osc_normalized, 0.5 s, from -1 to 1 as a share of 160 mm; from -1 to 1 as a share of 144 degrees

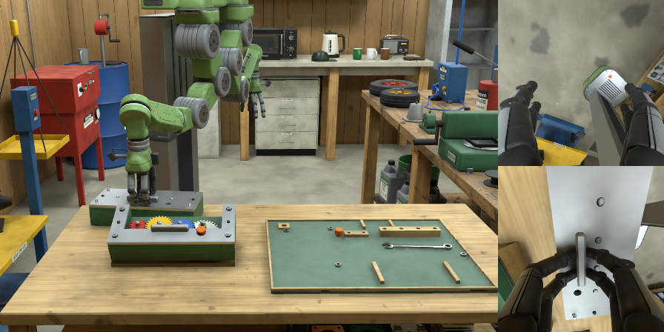R 33 -534 942, -2 10 -99, -17 98 10, 11, tips 18 -13 145, 18 13 147, -18 13 147, -18 -13 146. L 69 467 978, 0 0 -100, 66 -76 0, 126, tips 18 74 147, 18 -74 147, -18 -74 147, -18 74 147. Base. Camera 718 -1827 1498, -27 91 -31, 96 28 0

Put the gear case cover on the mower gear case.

[0.000, -0.003, 0.139, 0.000, 0.000, 0.000, 0.57, 0.000, -0.062, 0.007, 0.000, 0.058, -0.002, 0.000, 0.058, -0.002, 0.000, -0.058, 0.004, 0.000, 0.000, 0.000, 0.000, 0.000, 0.000, -1.00, 0.000, 0.000, 0.000, 0.000, 0.000, 0.000, 0.000, 0.000, 0.000, 0.000, 0.000, 0.000, 0.000, 0.000, 0.000]
